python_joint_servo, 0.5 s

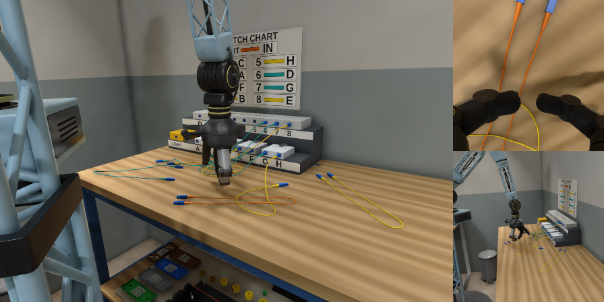R joints 61 40 6 129 -12 12 -43, 348 -398 55, 3 1 -100, 100 -3 3, 17, tips 0 -21 158, 30 124 157, 0 19 160, -30 124 158. Torso joints 596. Base. Camera -366 -271 347, 94 -19 -28, -21 -98 -4
arm.servo_j([1.059, 0.692, 0.112, 2.244, -0.203, 0.206, -0.748])
arm.gripper.move(0.017)
arm.move_thumb(0.000, -0.021, 0.158)
arm.move_index(0.030, 0.124, 0.157)
arm.move_middle(0.000, 0.019, 0.160)
arm.move_ring(-0.030, 0.124, 0.158)
torso.move(0.596)
base.move(0.000, 0.000, 0.000)

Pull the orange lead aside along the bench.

arm.servo_j([1.207, 0.709, 0.097, 2.177, -0.156, 0.241, -0.738])
arm.move_index(0.030, 0.125, 0.156)
arm.move_ring(-0.030, 0.125, 0.157)
